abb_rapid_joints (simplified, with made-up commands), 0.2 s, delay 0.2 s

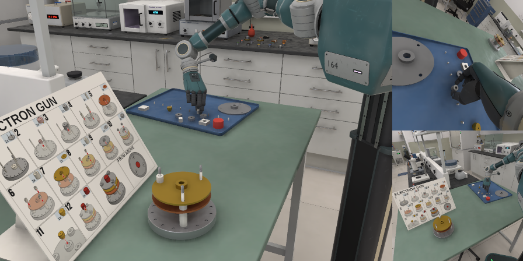R joints 71 105 -109 82 138 -71 -127, 218 -536 23, 0 -1 -100, 14 99 -1, 8, tips 15 30 124, 15 63 126, 6 43 73, -10 40 66, -22 39 59. Torso joints 750. Base. Camera 805 635 523, -40 -82 -41, -90 44 -1
MoveAbsJ [71.4,104.8,-109.2,82.2,138.0,-71.5,-126.6], v10, fine, tool0;
g_MoveTo 8.1;
Set_thumb [14.9,30.0,124.5];
Set_index [15.4,63.0,125.8];
Set_middle [6.0,43.1,73.5];
Set_ring [-9.7,40.0,65.9];
Set_little [-21.6,39.3,59.3];
Set_torso [749.7];
Set_base [0.0,0.0,0.0];

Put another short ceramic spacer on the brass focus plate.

g_MoveTo 0.0;
Set_thumb [14.9,34.4,124.5];
Set_index [16.4,55.4,125.8];
Set_middle [5.8,43.2,73.7];
Set_ring [-9.8,40.2,65.8];
Set_little [-21.1,38.6,58.7];
Set_base [0.1,0.1,0.0];
